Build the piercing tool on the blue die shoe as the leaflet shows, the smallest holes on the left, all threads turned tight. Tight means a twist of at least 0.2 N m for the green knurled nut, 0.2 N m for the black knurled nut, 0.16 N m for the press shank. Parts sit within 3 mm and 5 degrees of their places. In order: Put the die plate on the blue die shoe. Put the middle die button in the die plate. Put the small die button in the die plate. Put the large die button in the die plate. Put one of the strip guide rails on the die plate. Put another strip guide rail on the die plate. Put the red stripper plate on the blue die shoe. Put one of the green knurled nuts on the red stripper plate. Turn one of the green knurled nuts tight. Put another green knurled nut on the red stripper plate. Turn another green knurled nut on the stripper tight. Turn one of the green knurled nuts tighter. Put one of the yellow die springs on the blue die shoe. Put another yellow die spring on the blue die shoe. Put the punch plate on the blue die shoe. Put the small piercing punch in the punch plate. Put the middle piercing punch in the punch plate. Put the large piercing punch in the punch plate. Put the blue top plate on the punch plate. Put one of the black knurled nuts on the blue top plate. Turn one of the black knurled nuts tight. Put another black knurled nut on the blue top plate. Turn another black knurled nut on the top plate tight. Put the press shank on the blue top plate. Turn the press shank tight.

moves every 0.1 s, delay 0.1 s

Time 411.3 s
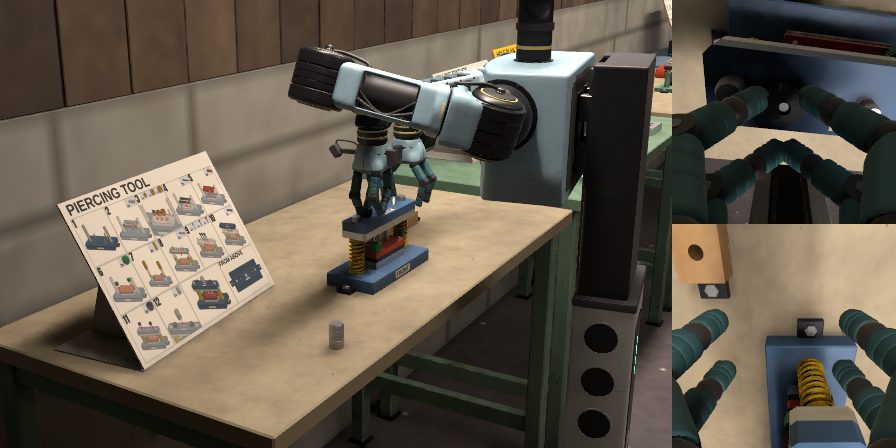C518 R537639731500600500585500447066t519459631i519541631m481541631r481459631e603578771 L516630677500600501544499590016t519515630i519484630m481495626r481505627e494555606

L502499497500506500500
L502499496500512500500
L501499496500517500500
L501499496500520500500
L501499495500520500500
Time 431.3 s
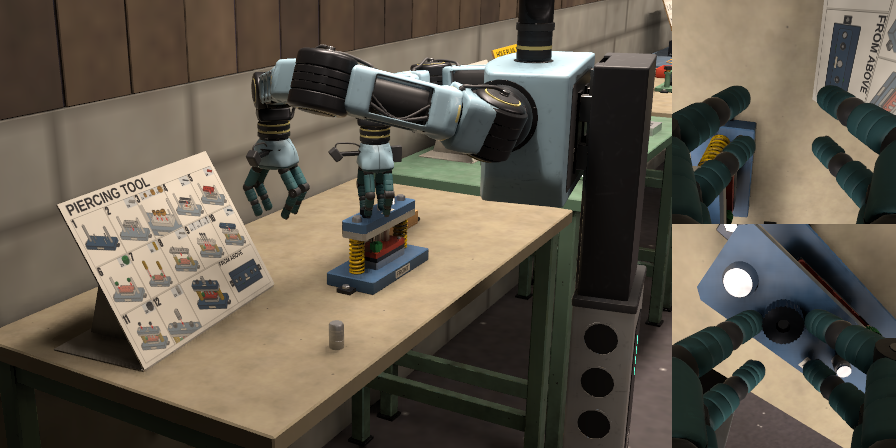C518 R518630679500600500483500599021t518482632i519519632m481518631r481482631e553578747 L470621651500600500409500542039t519527631i519472631m481473631r481527631e495552580

R502500501t500508495i500485493m500490495r500510495
Rt500518490i500470484m500477487r500522487
Rt500524487i500462477m500470480r500530480
Rm500478485r500522485
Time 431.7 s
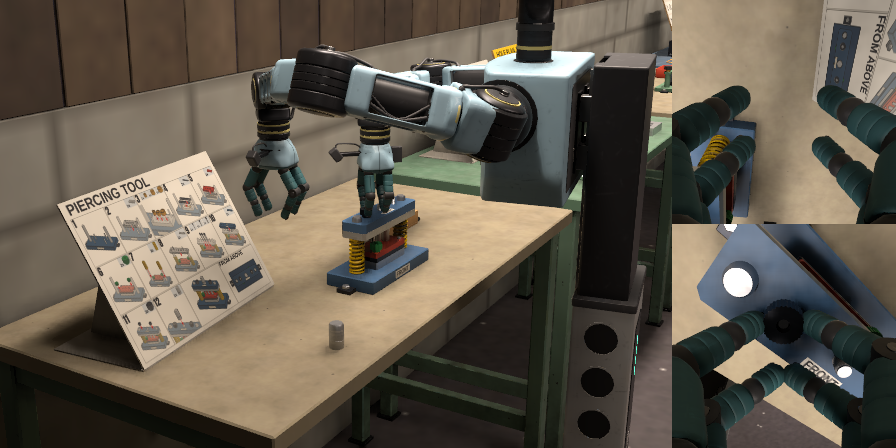C518 R518630679501600500483500599019t518482630i519517631m481505626r481494626e553578747 L470621651500600500409500542039t519527631i519472631m481473631r481527631e495552580

Rt500527487i500462476m500477485r500523485 L502499500
Ri500461476
Rt500524489i500464479m500480488r500520488
Rt500525488i500463477m500479486r500521486
Rt500520492i500469484m500485492r500515492
R501499500500504501500
R501499499500509501500t501523490i500466481m500481489r500519489
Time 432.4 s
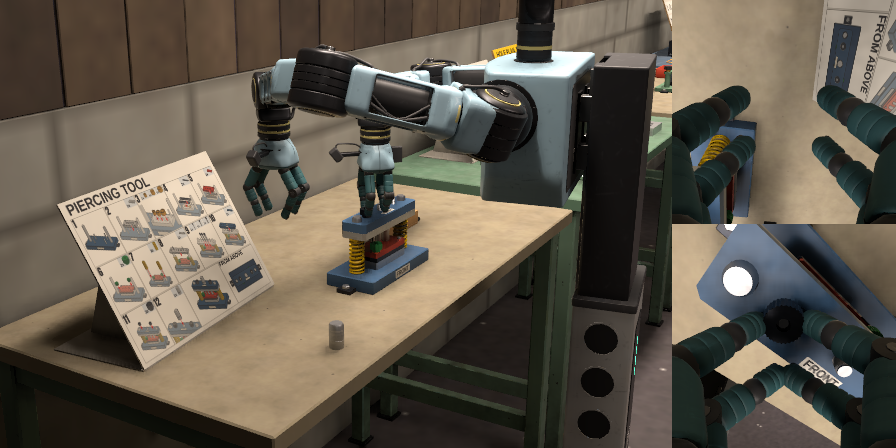C518 R518630679501600500483500599018t518483630i519517631m481505626r481495626e553578747 L470621651500600500409500542039t519527631i519472631m481473631r481527631e495552580

R501499498500515501500t501518493i500473487m500488494r500512494
R501499497500518500500m500488493
R501499497500519500500t500521491i500469484m500484491r500516491
R501499497500520500500t500517493i500475488m500489494r500511494
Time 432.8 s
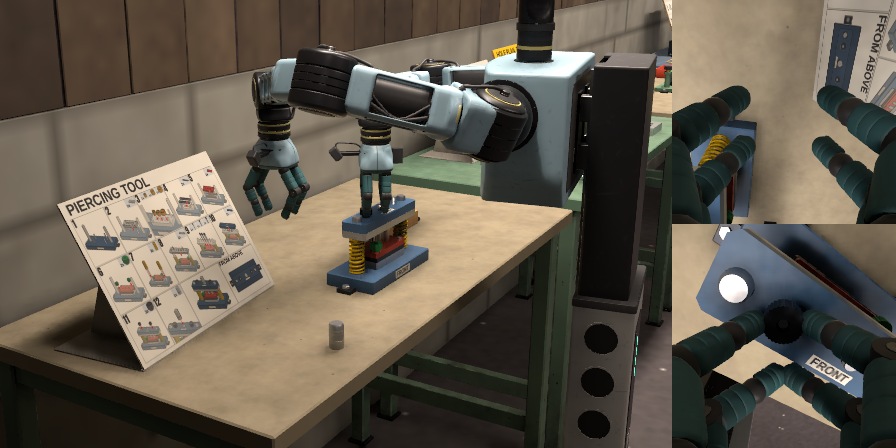C518 R518630678500600500498500600018t519483630i519517631m481505627r481494626e552578747 L470621651500600501409500542039t519527631i519472631m481473631r481527631e495552580

R502499498500517500500t500518493i500473487m500487493r500513493
Rt500521491i500469484m500484490r500516491
Rt500523489i500466480m500481487r500519488
Rt501526487i500463477m500478484r500522485
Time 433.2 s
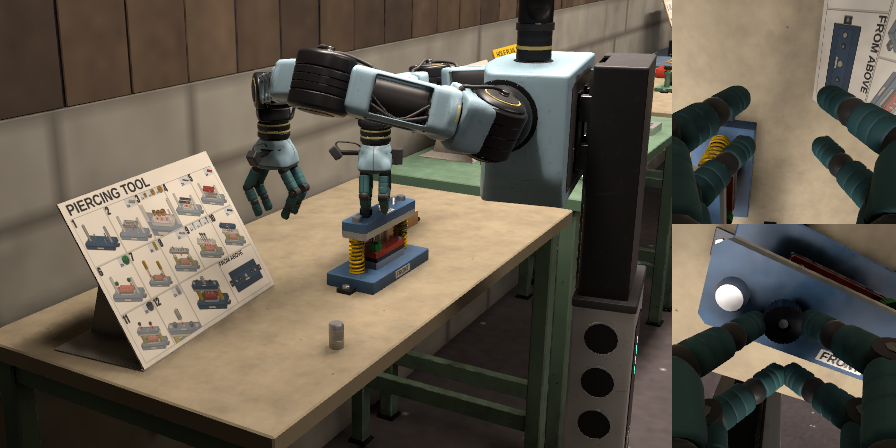C518 R518630678500600500514500599018t518483630i519517631m481505627r481494626e552579746 L470621651500600500409500542039t519527631i519472631m481473631r481527631e495552580

Ri500462476m500477484r500523484
Rt501526487
R501499500500502500500
R501499499500507500500
R501499498500514500500
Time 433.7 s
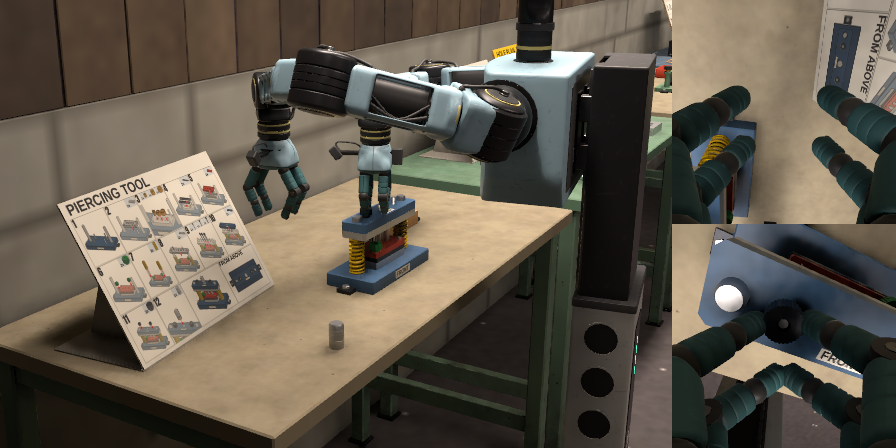C518 R518630678501600500516500599017t518483630i519517631m481505626r481495626e552579746 L470621651500600500409500542039t519527631i519472631m481473631r481527631e495552580

R501499498500518501500
R500499498500520501500
R500499498500515501500
hold
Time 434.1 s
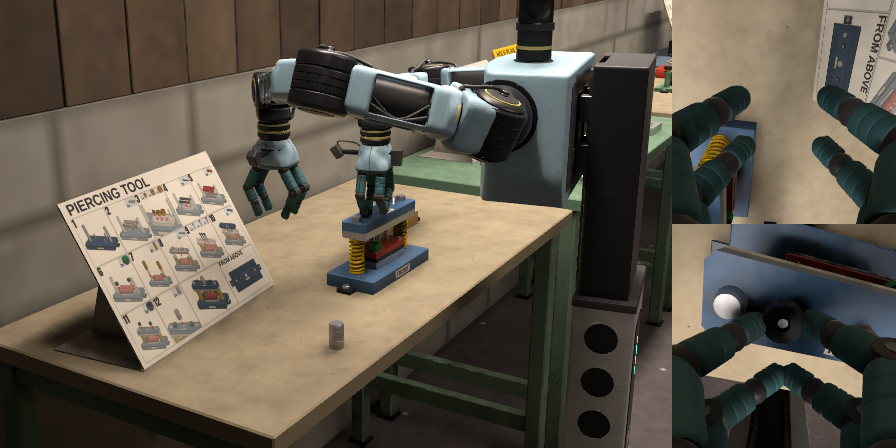C518 R518630677500600500533500594017t518483630i519517631m481505626r481495626e551579745 L470621651500600501409500542039t519527631i519472631m481473631r481527631e495552580

R501499500500504500500
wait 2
Rt501520491i499470484m500482489r500518489
Rt500507498i500489496m500494497r500506497
Rt500499500i500501500m500501500r500499500
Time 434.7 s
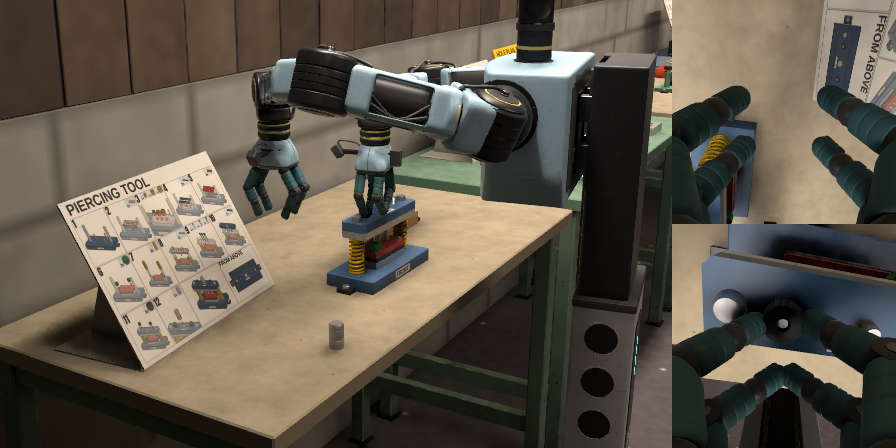C518 R518630677500600500538500593018t517483630i519517631m481505626r481495626e551579745 L470621651500600500409500542039t519527631i519472631m481473631r481527631e495552580

Rt500497500i500503500m500503500r500497500
Rt500496500i500504500m500504500r500496500
R501500500500501500500
Ri500501500
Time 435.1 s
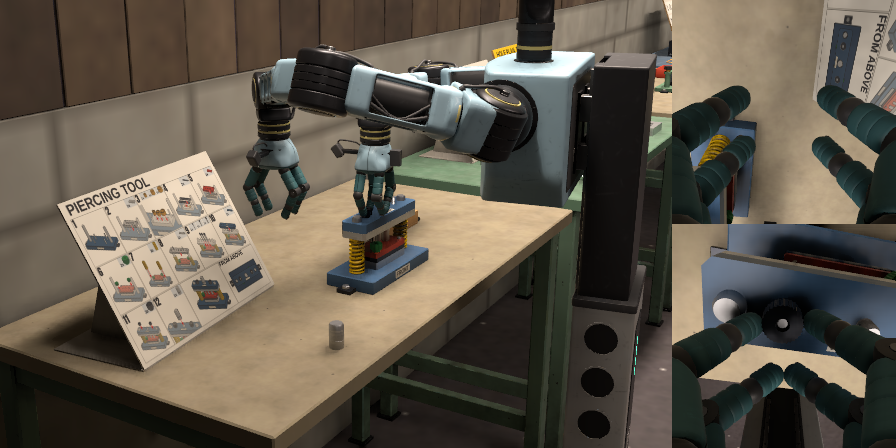C518 R518630677500600500538500592024t517480631i519520631m481508627r481492627e551579745 L470621651500600500409500542039t519527631i519472631m481473631r481527631e495552580

Rt501498500
R501498500t501495500i500503500m500507501r500494501
R501492500t501493501m500511503r500490503
R502483503t501492501i500503500m500511503r500489503
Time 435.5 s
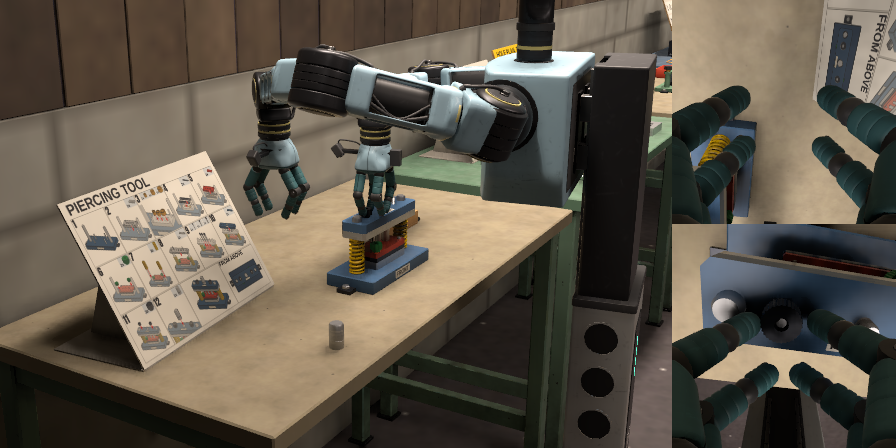C518 R518630677500600500539500592029t518478630i519523631m481513627r481487627e551579745 L471621651500600500409500542039t519527631i519472631m481473631r481527631e495552580

R505471512m500509503r500491503
R510464525t501499500m500506502r500494502
R517468543t500503500r500496501
R522479559
